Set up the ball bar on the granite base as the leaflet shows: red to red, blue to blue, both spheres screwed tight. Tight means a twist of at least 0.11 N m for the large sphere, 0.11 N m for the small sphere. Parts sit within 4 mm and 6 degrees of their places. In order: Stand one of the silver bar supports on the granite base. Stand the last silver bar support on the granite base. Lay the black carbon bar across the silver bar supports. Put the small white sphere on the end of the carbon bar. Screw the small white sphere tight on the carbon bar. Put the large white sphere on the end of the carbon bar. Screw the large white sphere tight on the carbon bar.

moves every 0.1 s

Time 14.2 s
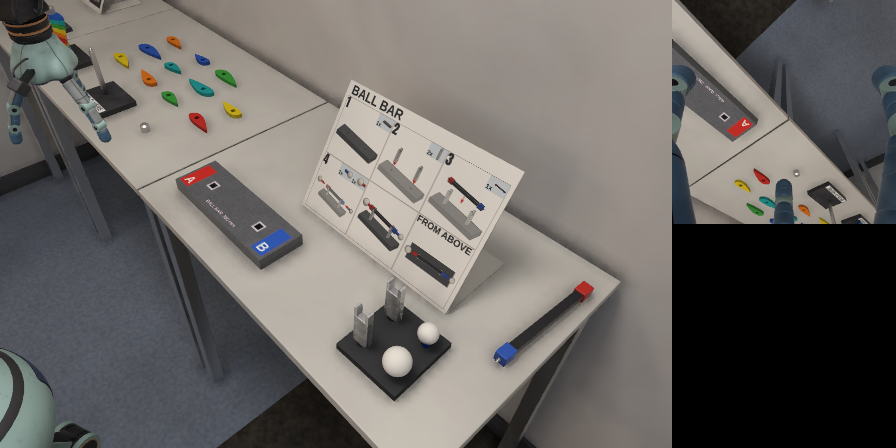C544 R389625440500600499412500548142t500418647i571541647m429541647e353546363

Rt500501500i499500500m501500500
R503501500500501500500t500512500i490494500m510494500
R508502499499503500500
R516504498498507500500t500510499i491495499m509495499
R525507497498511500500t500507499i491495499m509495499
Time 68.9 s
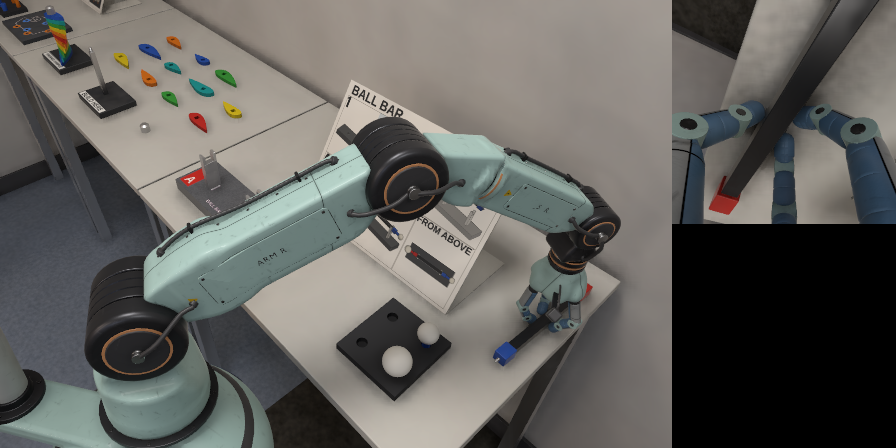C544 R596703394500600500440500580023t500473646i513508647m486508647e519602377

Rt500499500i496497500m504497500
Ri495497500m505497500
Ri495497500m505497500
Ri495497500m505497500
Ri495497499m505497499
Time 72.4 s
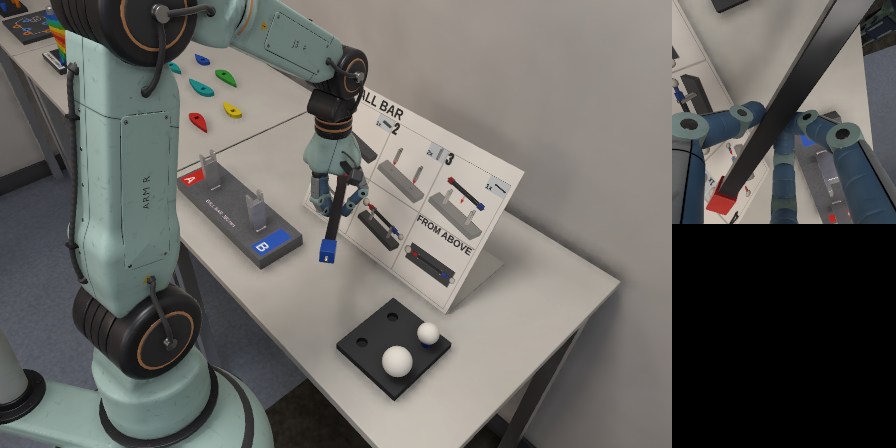C544 R497659424496599488401497510010t500474646i505503646m494503646e451550375

R458504547505480501500
R455505546505479501500
R453505544505479501500
R451505540505479501500
R449507539505479501500
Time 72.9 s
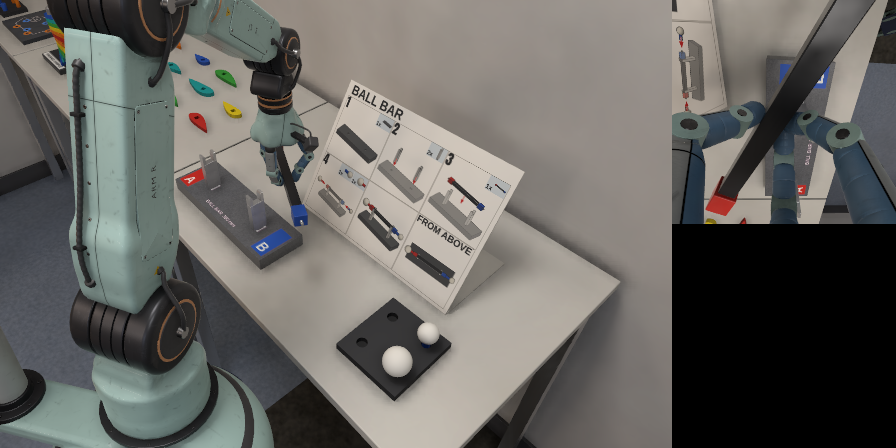C544 R475661445499600494403497476010t500474646i505503646m494503646e448552382

R448509535504478501500
R449511531503479500500
R455512524503482500500
R463512517503485500500
R474510511502489500500
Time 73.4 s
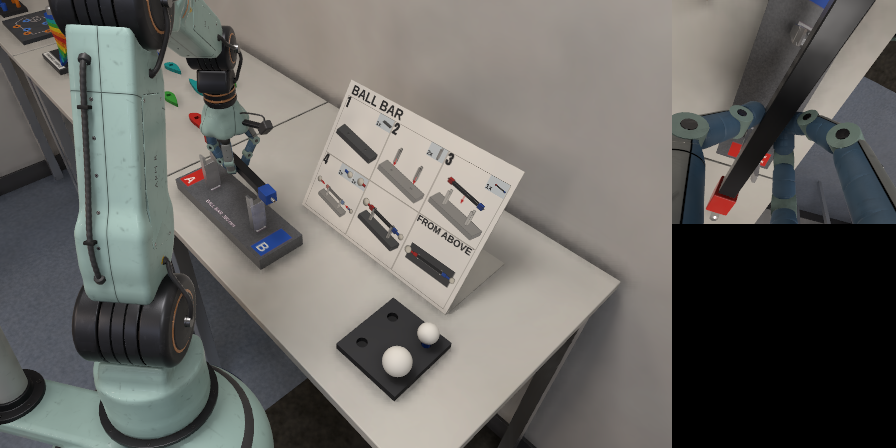C544 R448667463501600500420501440010t500474646i505503646m494503646e443555391

R485507507501494500500
R494504503501497501500
hold
hold
hold
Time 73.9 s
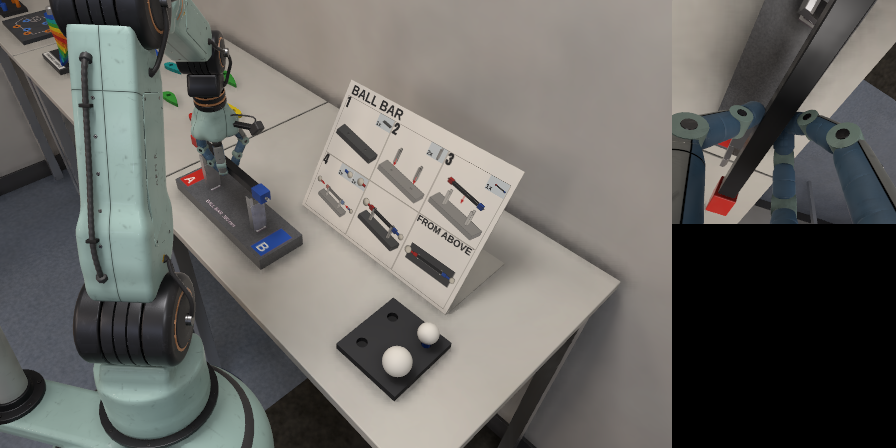C544 R444669464500600501424501435010t500474646i505503646m494503646e442556393

R499501500
R500502500500500499500
R500504500
R501505501501500499500
R501505501
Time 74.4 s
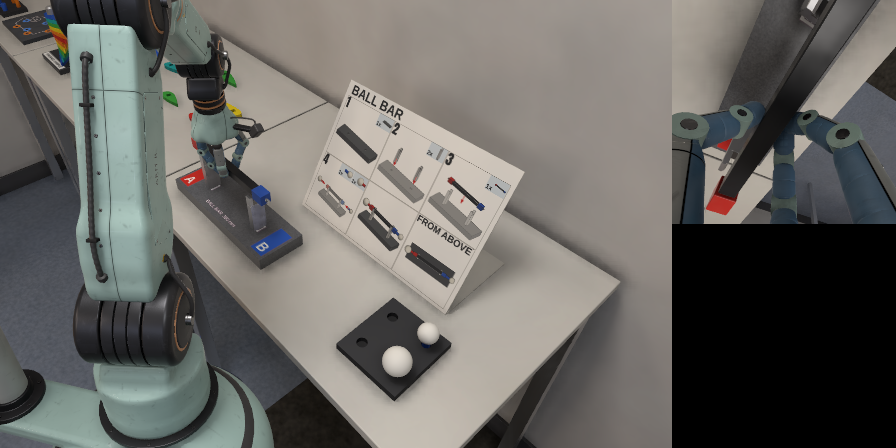C544 R444671465502600502424502435010t500474646i505503646m494503646e441557394

R500505500
R500505500
R500505500
R500505500
R500506500
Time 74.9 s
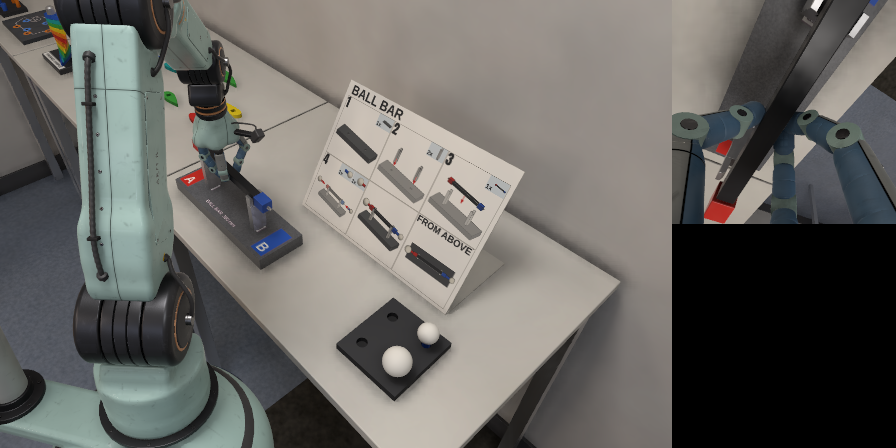C544 R444674465502600502424502435010t500474646i505503646m494503646e442557395

R500506500
R500505500
R500506499
R500499500
hold
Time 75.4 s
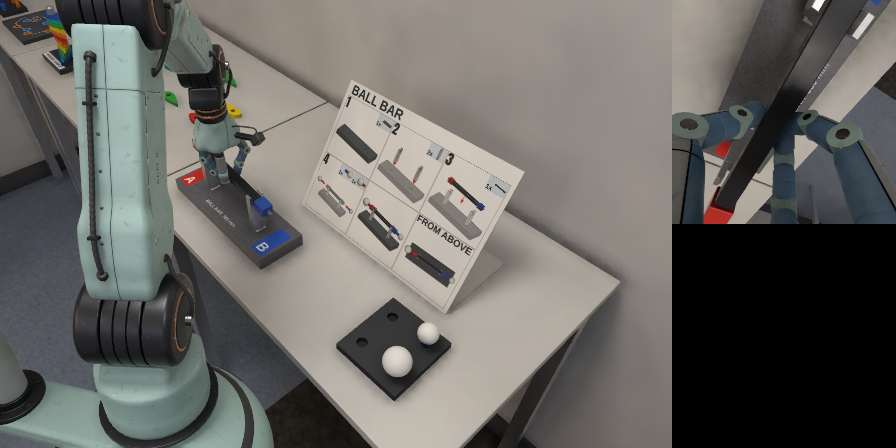C544 R445675465502600502424503435009t500475646i505503646m495503645e442558396

hold
hold
R500500500
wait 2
R500498499
R500496499
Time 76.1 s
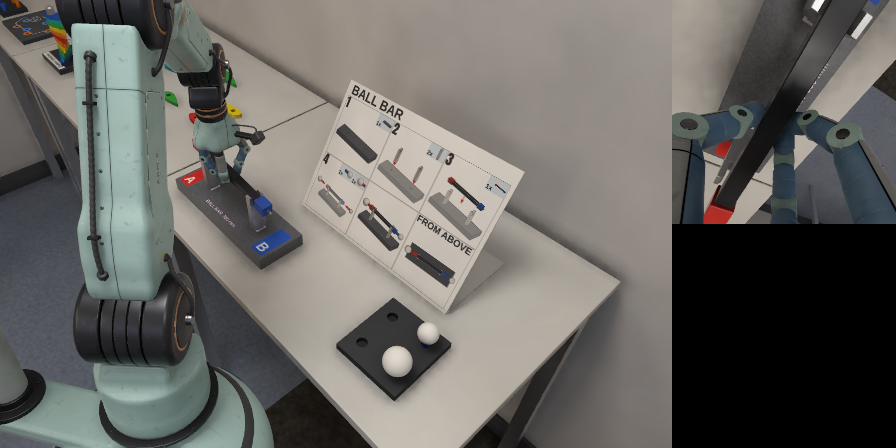C544 R445675465502600502424503435010t500474646i505503646m495503645e442558395

R500494500
R500492500
R500492500
R500493500
R500494500
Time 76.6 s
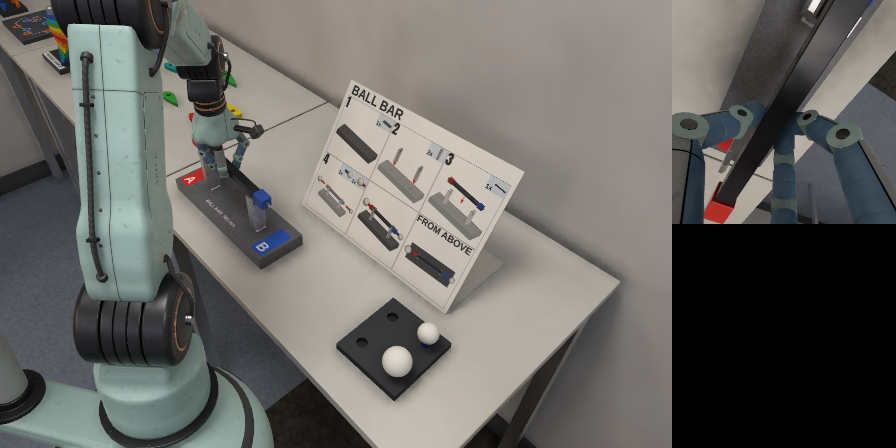C544 R445671464502600502424502435010t500474646i505503646m494503646e441557394

R500496500
hold
hold
hold
R500500500499500499500
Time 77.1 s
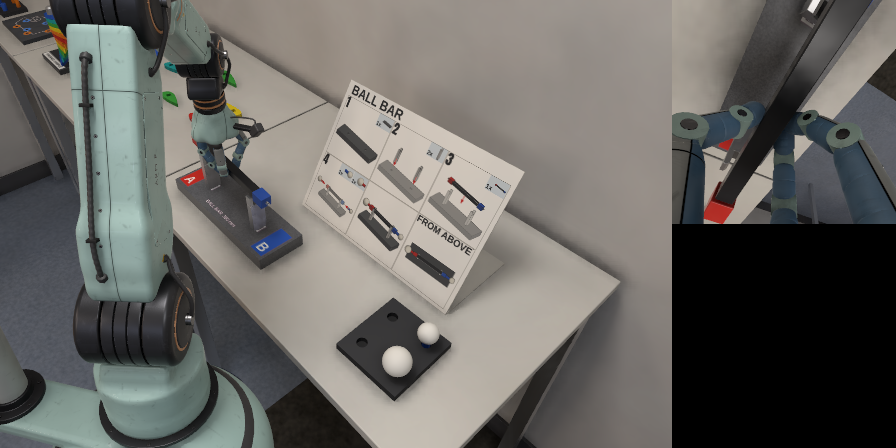C544 R445670464502600502424503435010t500474646i505503646m494503646e441556393

R500502500498500497500
R499504500498500496500
R499505500498500496500
R500505500498500497500
R500505500
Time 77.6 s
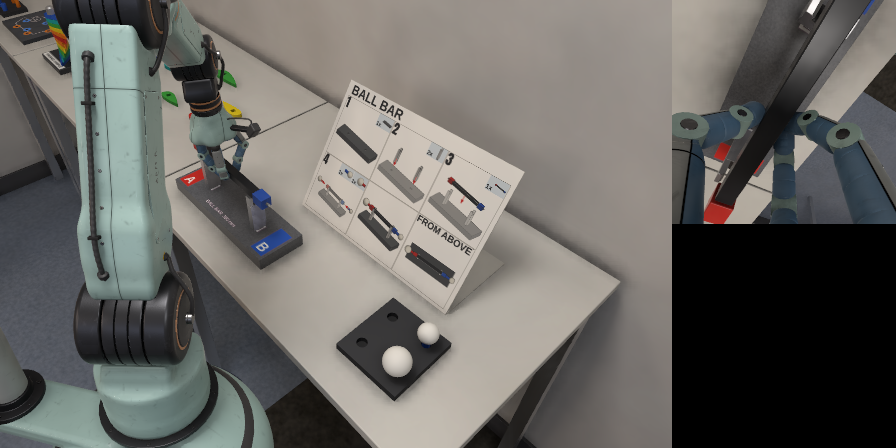C544 R445673464508600498424504435010t500474646i505503646m494503646e440558396

R500505500
R500505499
R500505500
R500506500
R500506500
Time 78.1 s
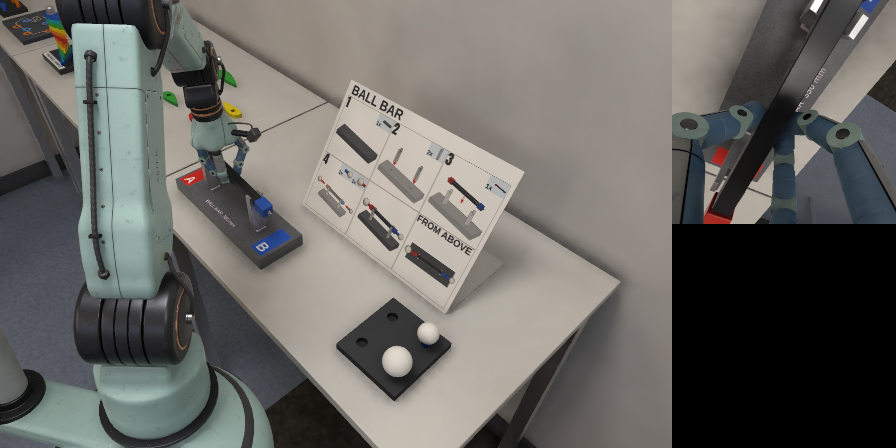C544 R445675465508600498424505435009t500475646i505503646m495503645e440559398

R500500500
hold
R500500500
hold
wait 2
R500498500
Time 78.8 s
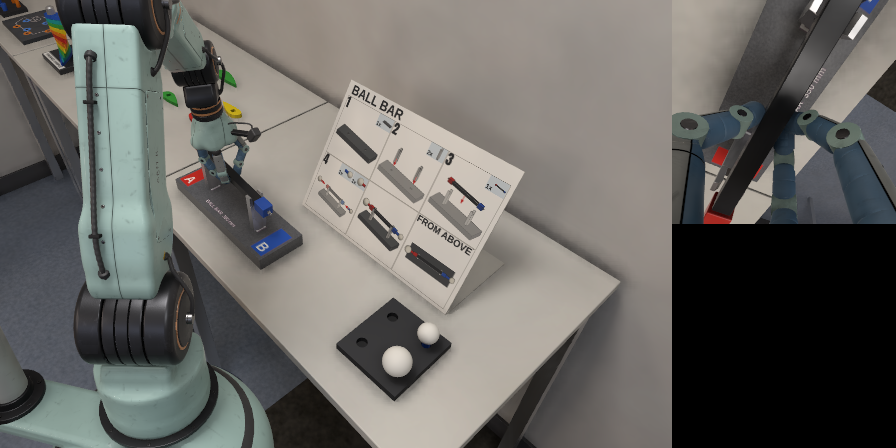C544 R445675464508600498424505435009t500474646i505503646m495503645e440559397

R500495499
R500492499
R500490500
R500490501
R500493500499500500500
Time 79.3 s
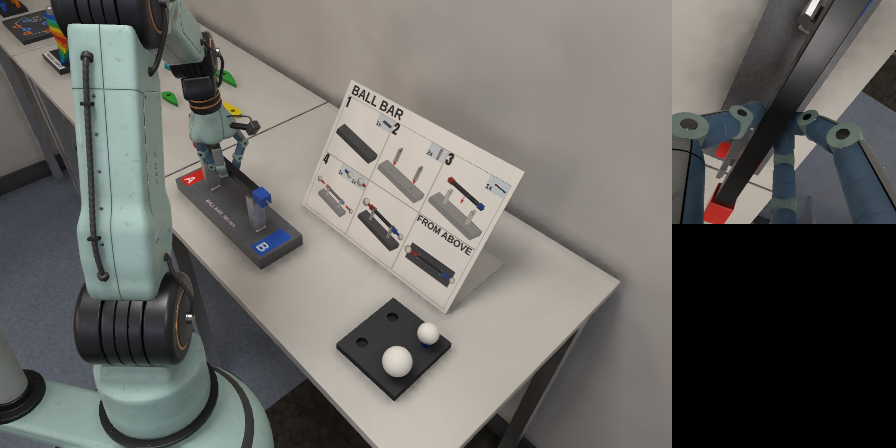C544 R445671464508600498424504435010t500474646i505503646m494503646e440558395

hold
hold
hold
R500500501500500499500
R499501501
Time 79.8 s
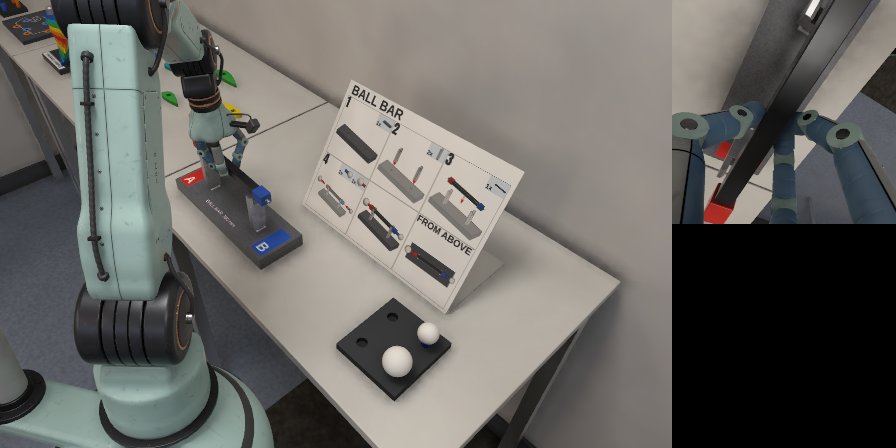C544 R445671464508600497424504435010t500474646i505503646m494503646e440558395

R498502501499500499500
R499504501499500498500
R499505501
R499505501
R500505500
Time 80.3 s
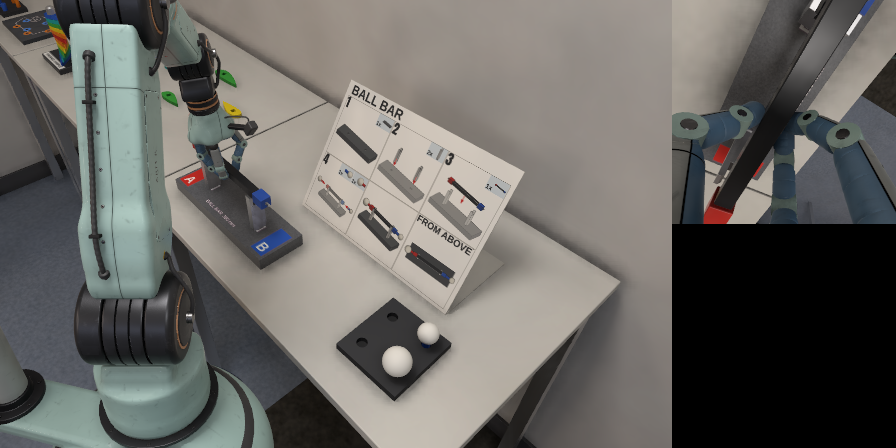C544 R444673465510599496424505435010t500474646i505503646m495503646e440559397

R500505500
R500505500
R500506500
R500505500
R500500500
hold
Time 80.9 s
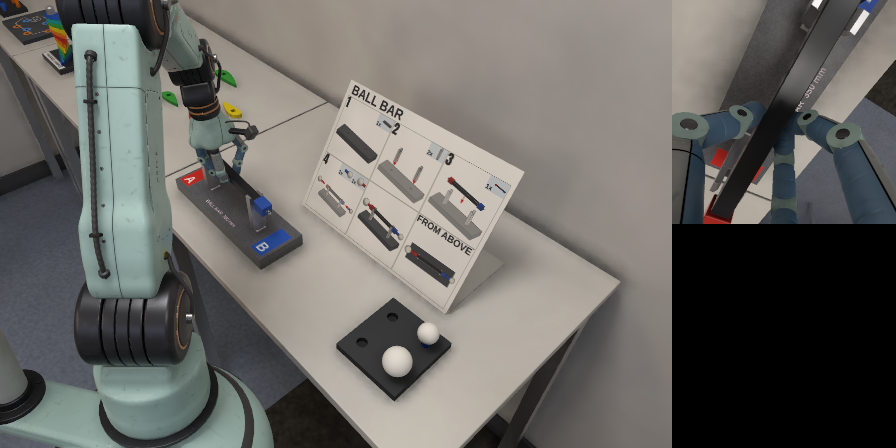C544 R444675465510599496424505435009t500474646i505503646m495503645e440559399

R500500500
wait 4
R500499500
R500497500
R500494500
R500492500499500499500
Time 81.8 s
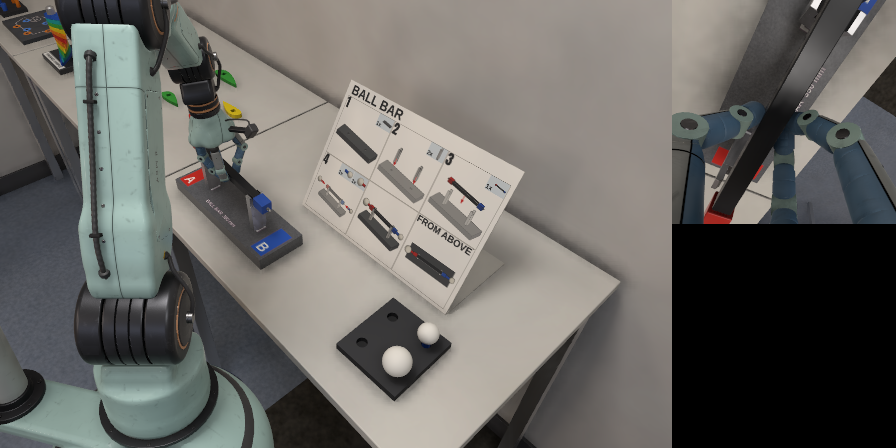C544 R444674465510599496424505435009t500474646i505503646m495503645e440559398

R500492500
R500492500
R500493500
R500496500
R500498500
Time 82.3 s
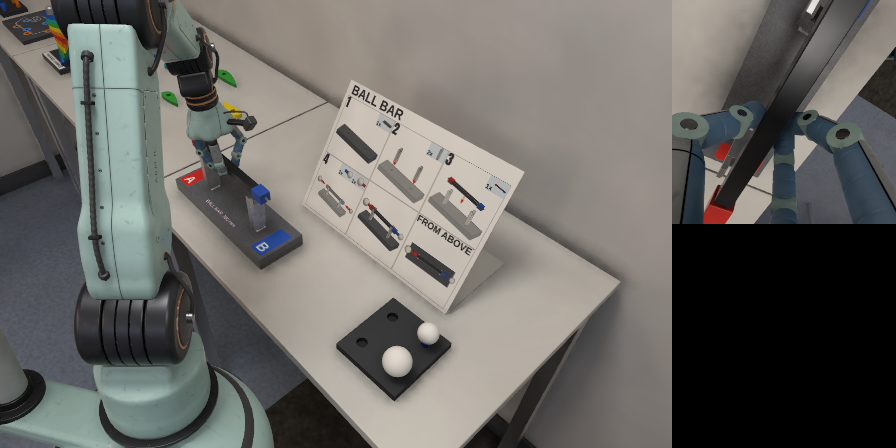C544 R444670465511599495424505435010t500474646i505503646m495503646e440558397

hold
hold
hold
R500500500
R500501500
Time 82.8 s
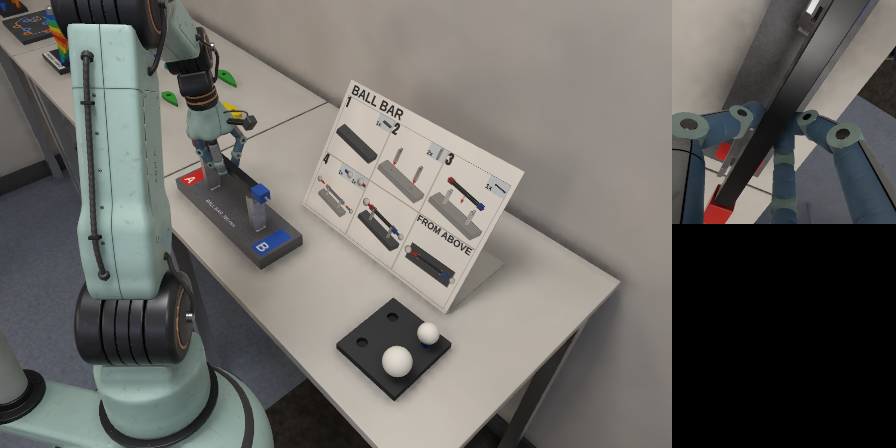C544 R444670465511599495424505435010t500474646i505503646m495503646e440558396

R501503499500500499500
R501505499
R500505499500500499500
R500505500
R500506500
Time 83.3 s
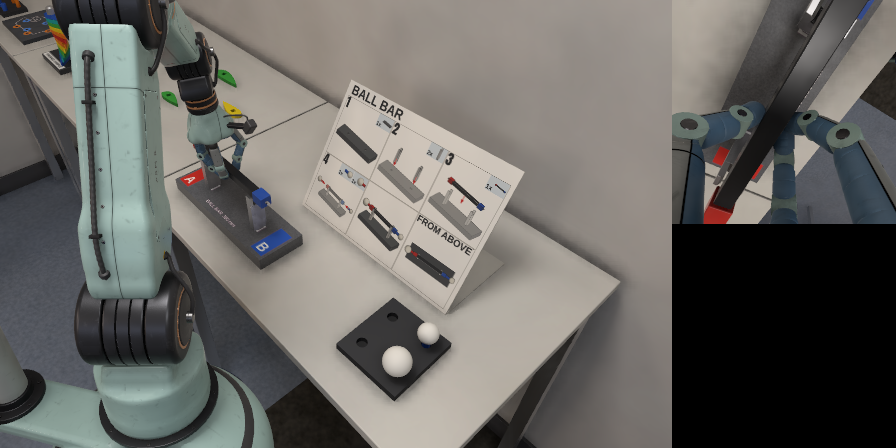C544 R444673465512599495424506435010t500474646i505503646m495503646e439559398

R500506500
R500505500
R500505499
R500505499
R500505500
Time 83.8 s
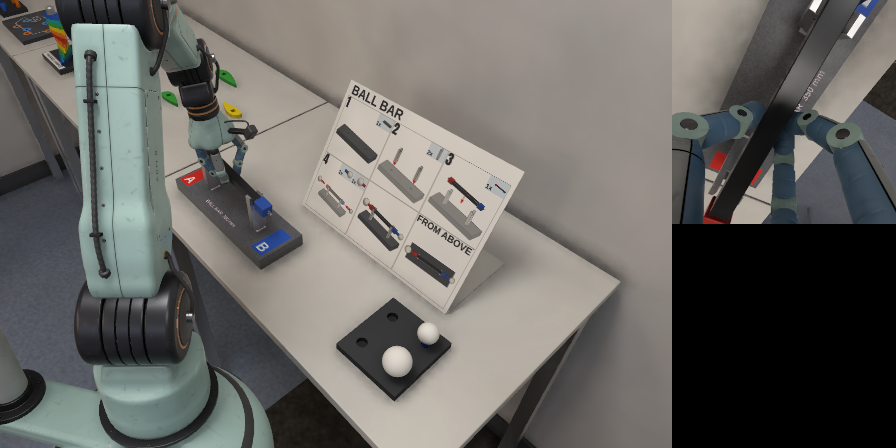C544 R444675465512599495424506435009t500474646i505503646m495503645e439560399

R500500500
R500499500
hold
hold
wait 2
R500499500
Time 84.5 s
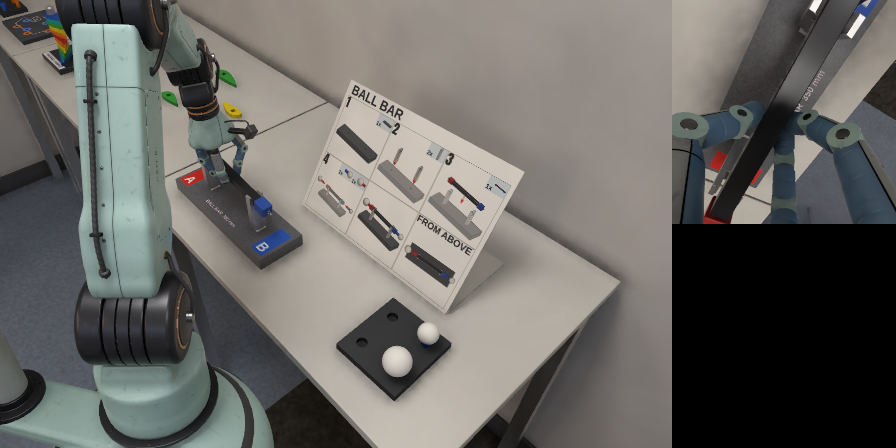C544 R444675465512599495424506435009t500474646i505503646m495503645e439560399

R500497500
R500494500
R500492500
R500491500
R500492500
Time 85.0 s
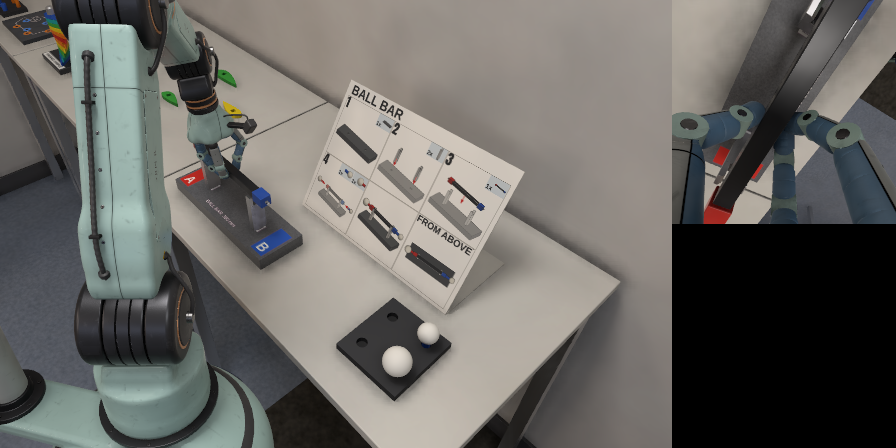C544 R444672465512599495424506435010t500474646i505503646m495503646e439559397

R500494500
R500495500
hold
hold
hold
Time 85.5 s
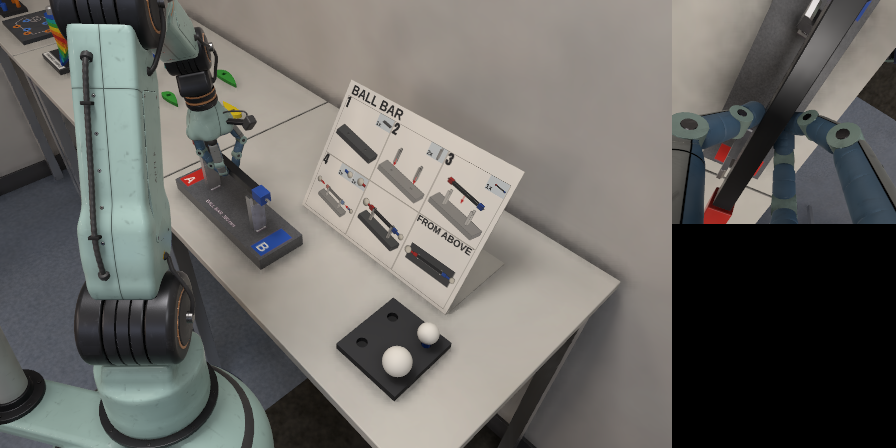C544 R444670465512599495424506435010t500474646i505503646m495503646e439558396

R500500500
R500502501499500499500
R499503501
R499504501498500499500
R499505501
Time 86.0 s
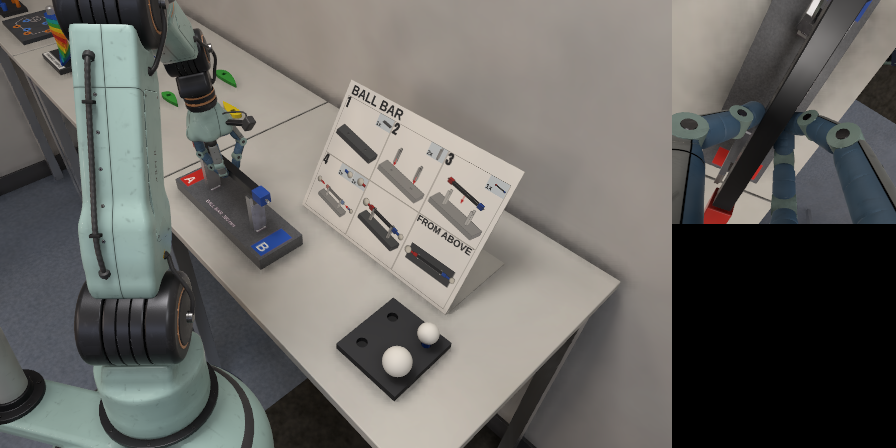C544 R444672465514599493425506435010t500474646i505503646m495503646e439559398

R499506501499500499500
R500505500
R500505500
R500506500
R500506500
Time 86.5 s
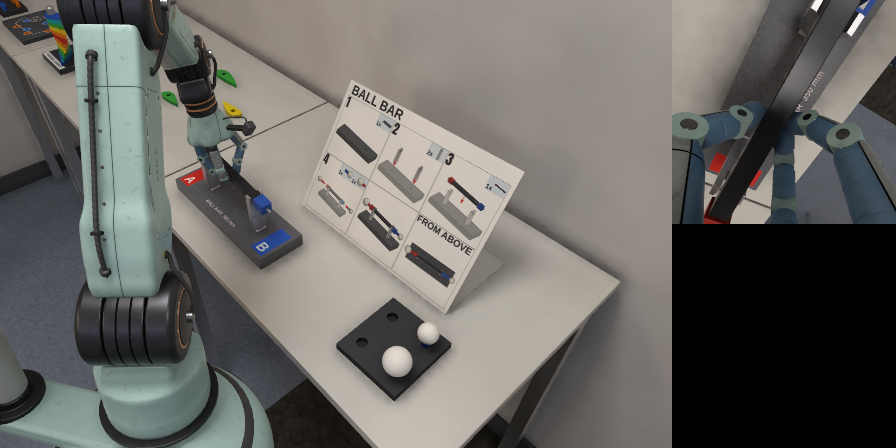C544 R444675465514599492425506435010t500474646i505503646m495503645e439561400

R500505500
R500505500
R500507500
R500500500
R500499500
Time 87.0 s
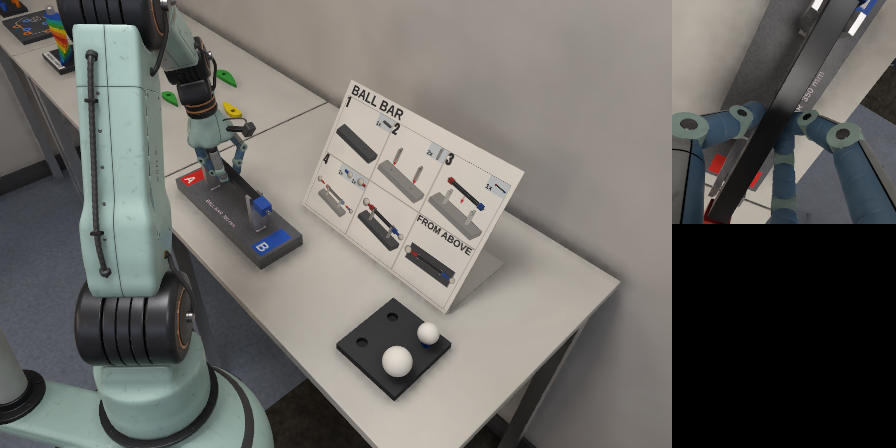C544 R444675465515599493425506435009t500474646i505503646m495503645e439561401

hold
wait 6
R500500501
R500501501500501500500
R500502501
R500504500
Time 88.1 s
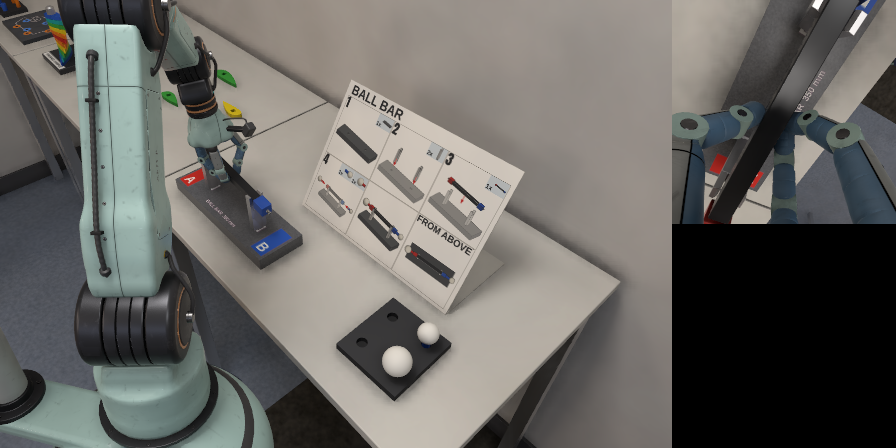C544 R444675465514599493424506435009t500475646i505503646m495503645e439561401

R500506500
R500508500
R500500501
R500499501
hold
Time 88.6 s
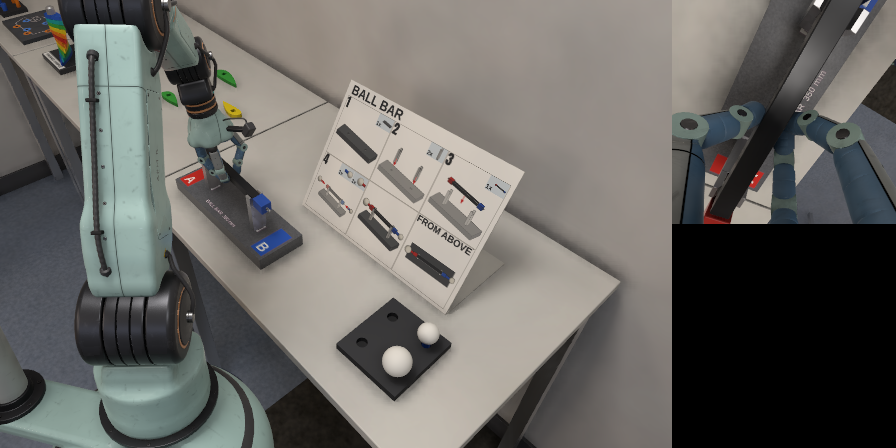C544 R444676466514599492424506435009t500474646i505503646m495503645e439561401

hold
hold
hold
hold
R500499499500499500500
R500500499
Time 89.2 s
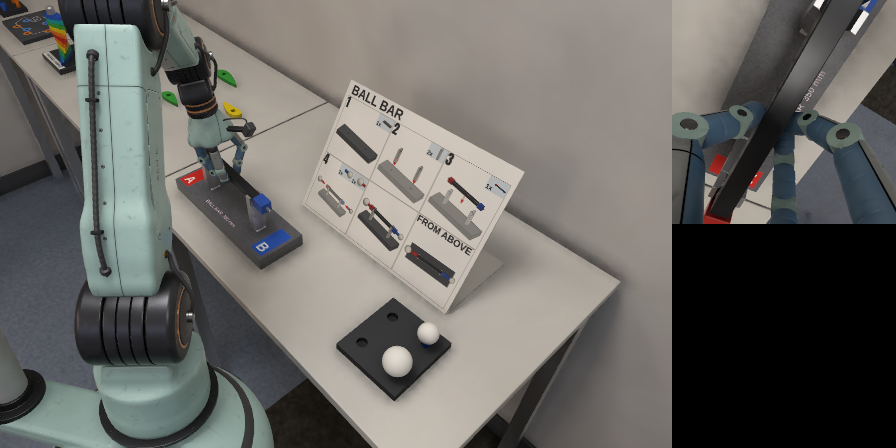C544 R444676465514599492425506435009t500474646i505503646m495503645e439561401

R500501499
R500503500
R500504500
R500504500
R500503500
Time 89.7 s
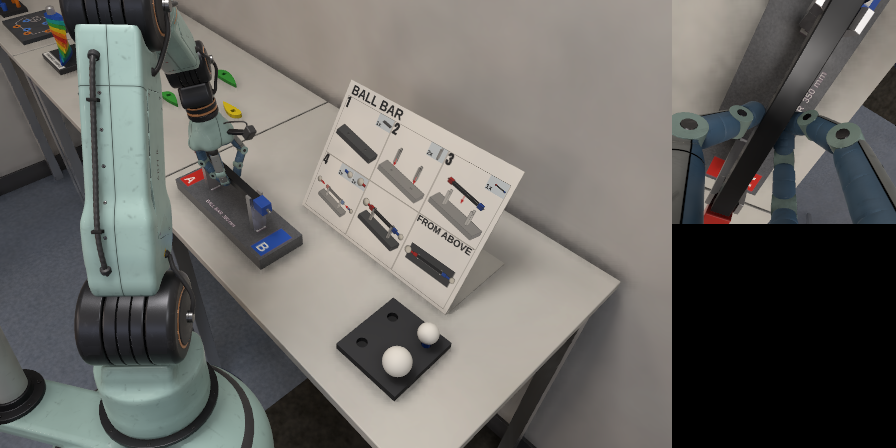C544 R444677465514599492425506435009t500474646i505503646m495503645e439561402

R500503500
R500503500
hold
hold
hold
R500501500t500507497i491495494m509495494
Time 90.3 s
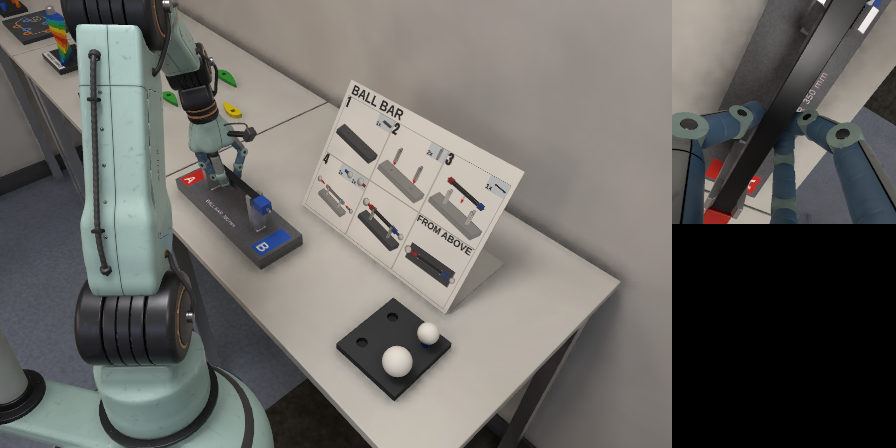C544 R444678465514599492425506435009t500474646i505503646m495503645e439562403

Rt500499500i499500500m501500500
Rt500498500i502501500m498501500
Rt500496500i503502500m497502500
R500500500t500490500i514508500m486508500
Rt500488500i518510500m482510500
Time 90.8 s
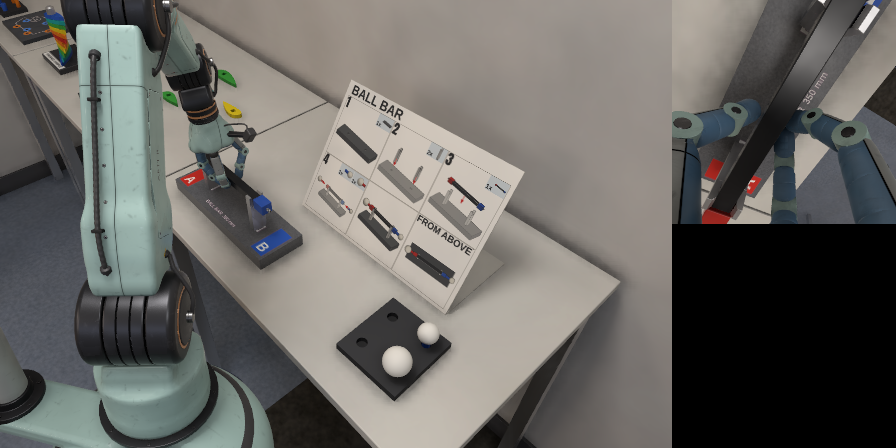C544 R444679465514599492425506435021t500468646i510506646m490506646e439562403

Rt500494501i516509501m484509501
Rt500502501
Rt500507500
Rt500507500i502501500
hold
